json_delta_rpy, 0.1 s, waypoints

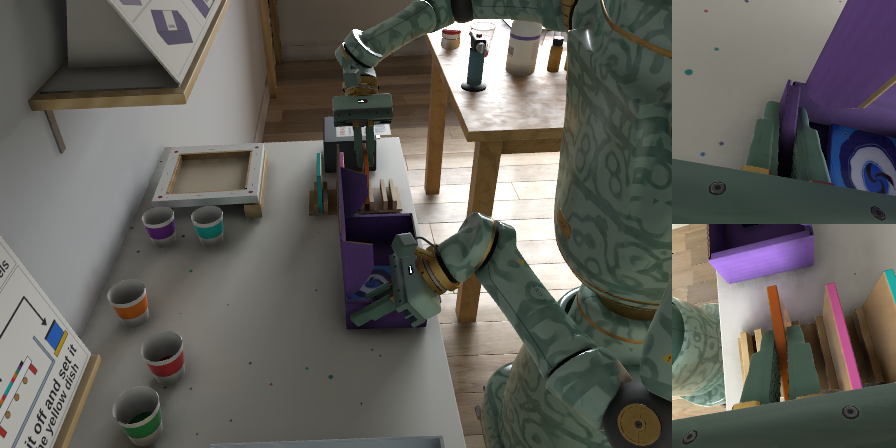R 478 -177 894, -2 68 -73, 100 3 0, 8. L 499 160 832, 81 0 -59, 1 -100 1, 9. Base. Camera 509 770 1456, 3 -80 -60, -100 0 -4

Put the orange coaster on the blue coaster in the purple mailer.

{"right": {"position": {"x": -1.7, "y": 2.3, "z": 32.5}, "rotation": {"roll": -0.1, "pitch": -0.6, "yaw": -0.1}, "grip": 0.06}, "left": {"position": {"x": 1.4, "y": 0.7, "z": -3.9}, "rotation": {"roll": 0.0, "pitch": -0.3, "yaw": 0.3}, "grip": 0.07}, "base": {"forward": 0.0, "left": -0.6, "turn_left": 0.0}}
